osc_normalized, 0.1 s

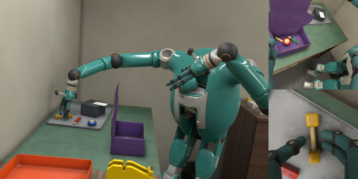R 545 -564 32, 18 -12 -98, -38 -93 5, 26, tips 0 -22 144, 12 21 146, -12 23 146. L 450 107 363, -8 -84 -54, -92 -15 36, 126, tips 0 75 145, 12 -74 147, -12 -74 147. Base. Camera 1415 684 548, -74 -63 -22, -66 75 8

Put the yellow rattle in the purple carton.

[-0.004, 0.003, -0.006, 0.000, 0.000, 0.000, 0.74, 0.000, 0.072, -0.018, 0.000, -0.053, -0.010, 0.000, -0.053, -0.010, 0.000, 0.000, 0.000, 0.000, 0.000, 0.000, -1.00, 0.000, 0.000, 0.000, 0.000, 0.000, 0.000, 0.000, 0.000, 0.000, 0.000, 0.000, 0.000]
